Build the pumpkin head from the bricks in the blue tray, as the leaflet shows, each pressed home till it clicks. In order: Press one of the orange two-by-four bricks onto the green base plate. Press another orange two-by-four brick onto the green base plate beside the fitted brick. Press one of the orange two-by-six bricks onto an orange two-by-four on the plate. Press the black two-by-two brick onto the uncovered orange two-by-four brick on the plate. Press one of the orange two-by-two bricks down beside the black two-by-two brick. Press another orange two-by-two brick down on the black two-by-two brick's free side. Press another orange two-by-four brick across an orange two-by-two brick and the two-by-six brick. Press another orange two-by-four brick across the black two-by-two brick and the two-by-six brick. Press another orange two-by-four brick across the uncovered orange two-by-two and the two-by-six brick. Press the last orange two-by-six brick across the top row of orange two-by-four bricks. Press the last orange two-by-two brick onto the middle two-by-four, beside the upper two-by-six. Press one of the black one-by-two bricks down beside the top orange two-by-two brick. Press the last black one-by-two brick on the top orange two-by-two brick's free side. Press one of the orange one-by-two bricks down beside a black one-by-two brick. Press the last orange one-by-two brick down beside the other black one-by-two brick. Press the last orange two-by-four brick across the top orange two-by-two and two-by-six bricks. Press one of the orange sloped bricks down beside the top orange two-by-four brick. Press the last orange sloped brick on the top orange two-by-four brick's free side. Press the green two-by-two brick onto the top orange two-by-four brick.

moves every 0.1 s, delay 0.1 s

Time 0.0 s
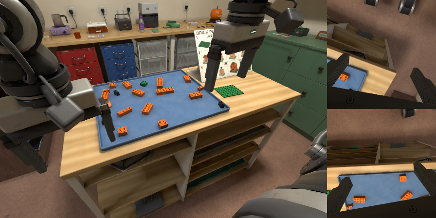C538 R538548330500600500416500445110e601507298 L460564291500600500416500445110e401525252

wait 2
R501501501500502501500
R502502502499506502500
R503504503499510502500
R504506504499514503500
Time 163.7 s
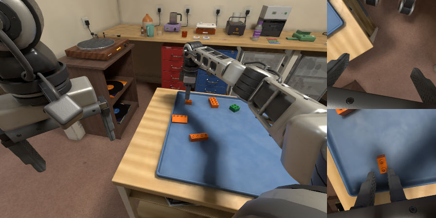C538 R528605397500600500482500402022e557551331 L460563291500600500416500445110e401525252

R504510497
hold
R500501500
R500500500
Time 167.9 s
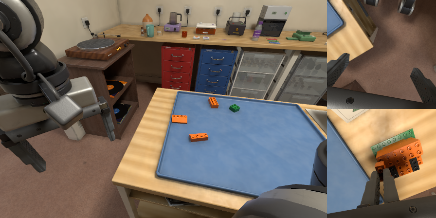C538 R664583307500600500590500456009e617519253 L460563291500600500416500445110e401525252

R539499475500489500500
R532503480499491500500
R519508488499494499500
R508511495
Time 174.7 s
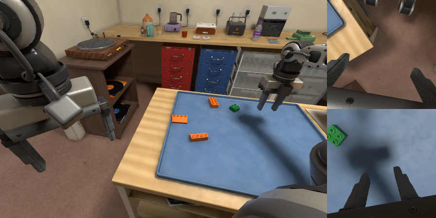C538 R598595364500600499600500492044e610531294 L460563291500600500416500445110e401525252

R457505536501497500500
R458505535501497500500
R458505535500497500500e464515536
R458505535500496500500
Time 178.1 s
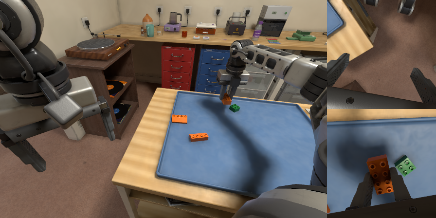C538 R572599386500600500600500497031e590544318 L460563291500600500416500445110e401525252

R541493466500503500500
R541493465499503500500
R541493465499503500500
R541493466500503500500
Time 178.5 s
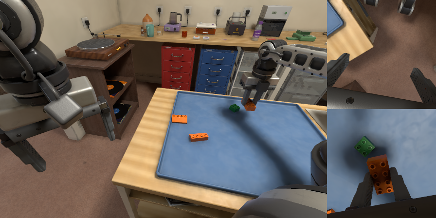C538 R590596370500600500600500492031e605536302 L460563291500600500416500445110e401525252

R541493466500503500500
R541493466499503500500e514484465
R541493466499504500500e512488464
R541493466500504501500
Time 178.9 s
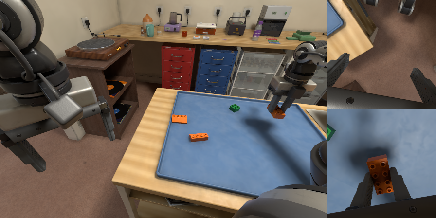C538 R608593355500600500599500488031e613527286 L460563291500600500416500445110e401525252

R542494466500503500500
R542493466499503500500
R541493466499503500500
R541493466500503500500e502495472
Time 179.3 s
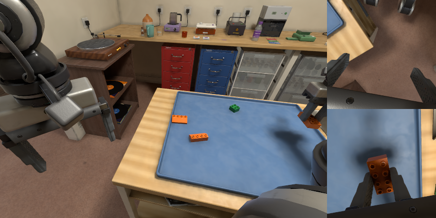C538 R626590340499600500598501482031e616522272 L460564291500600500416500445110e401525252

R542493466500503499500e501497474
R541493466500503500500e501499478
R541493466500504500500e500499480
R541493466499504500500e500501485
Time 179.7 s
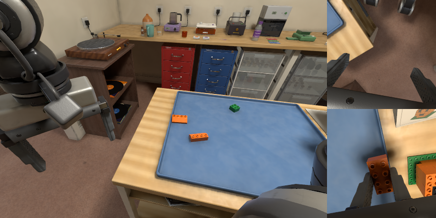C538 R644587325499600500598501478031e617520260 L460563291500600500416500445110e401525252

R541493466499503500500e500504488
R542494466500503499500
R539496469500503499500
R533499472500503500500
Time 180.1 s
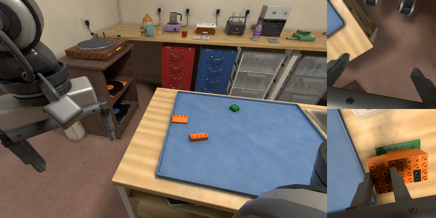C538 R662584310499600500596501473031e617521255 L460563291500600500416500445110e401525252

R523505480
R512510491
R504509498499500499500
R501505500
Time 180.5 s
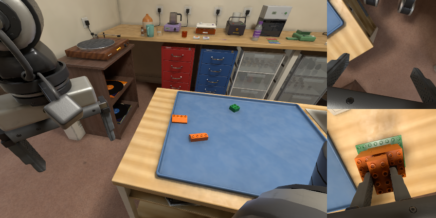C538 R671587303499600500596501471031e618524255 L460563291500600500416500445110e401525252

hold
hold
R498503500
R497506499500501500500
R498507499
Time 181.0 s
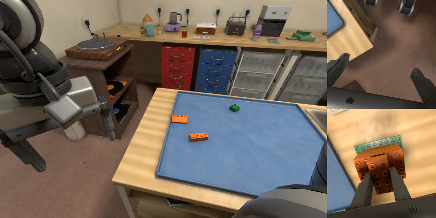C538 R671588303500600499596500471031e618524255 L460563291500600500416500445110e401525252

R499506499
R500505500
R500504500
R499508500
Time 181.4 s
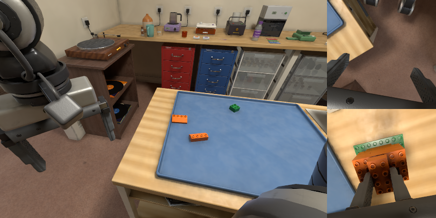C538 R670591303500600499595500470031e618525255 L460563291500600500416500445110e401525252

R498513500
R498517500
R498518500
R497518500
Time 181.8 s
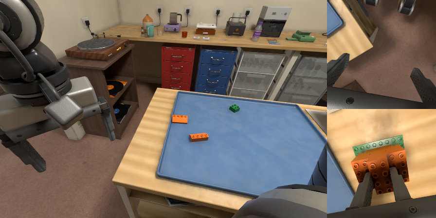C538 R671592303501600500595499470031e619526255 L460563291500600500416500445110e402525253

R498517500
R498510500
R499504500
R499502500
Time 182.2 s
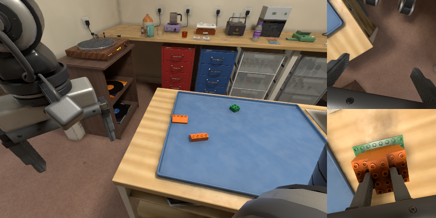C538 R671592303501600500595499470031e618525254 L460563291500600500416500445110e402525253

hold
hold
hold
R499502500499500501510
R499502500499500501509
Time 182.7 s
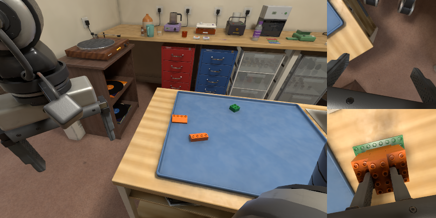C538 R670592303501600500595500470031e618525254 L460563291500600500416500445110e401525252

hold
hold
R500499500
R500491500
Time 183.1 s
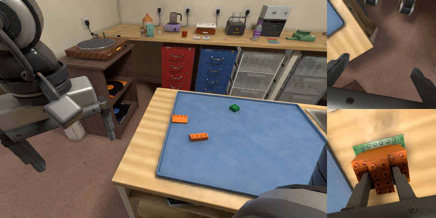C538 R670592303500600499595500470040e618525254 L460563291500600500416500445110e401525252

R499483501
R493481503500498500500
R484484506500494500500e498492491
R470490512500490500500
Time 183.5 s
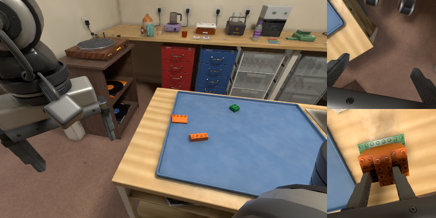C538 R668586304500600499596500472040e617522254 L460563291500600500416500445110e401525252

R458497518501486500500
R452502520501484500500
R451504520500484501500
R450505521500483501500e499497500
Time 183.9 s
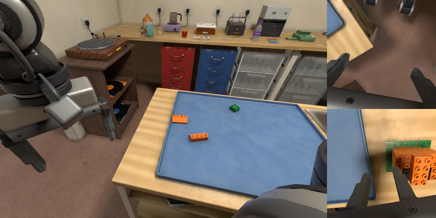C538 R650585311500600500600500493040e616518249 L460563291500600500416500445110e401525252

R450506521500483501500e501502504
R451506521500484501500
R451505521500484500500
R450505521500483500500
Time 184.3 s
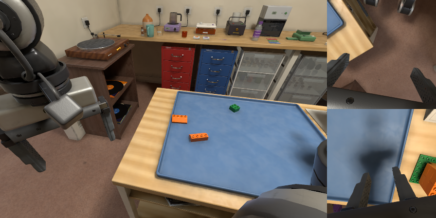C538 R628587320500600500598500519040e616518250 L460563291500600500416500445110e401525252

R450506520500483501500
R451506520500484501500e502505523
R451505521500484501500e502508526
R451505521500484501500e501509529
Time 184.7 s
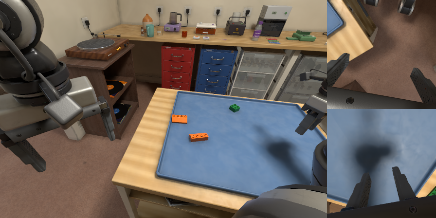C538 R606589329500600500590500543040e617518259 L460563291500600500416500445110e401525252

R451505521500483500500e499509534
R451505521501483500500e497511536
R451506520501484501500
R451506520500484501500
